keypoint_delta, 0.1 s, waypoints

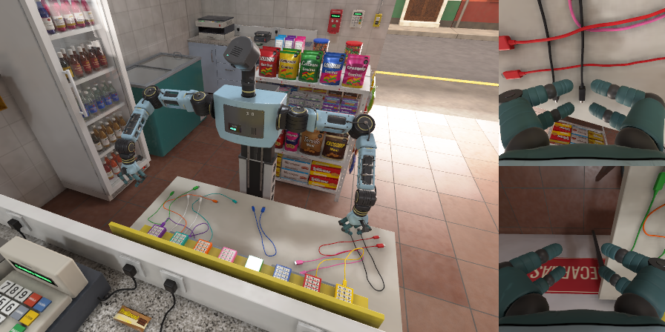R -593 902 1032, -5 100 -7, 94 2 -34, 47, tips 19 -32 115, 19 32 115, -19 32 115, -19 -31 115. L 475 980 785, 0 100 0, -100 0 -5, 20, tips 19 18 109, 19 -18 109, -19 -18 109, -19 18 109. Base. Camera 1013, 0 61 80, 100 0 0

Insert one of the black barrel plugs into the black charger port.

R499500500504501497497500502t500500500i500500500m500499500r500500500 L499528501495499500504499500t500500500i500499500m500500499r500500500 B500500500
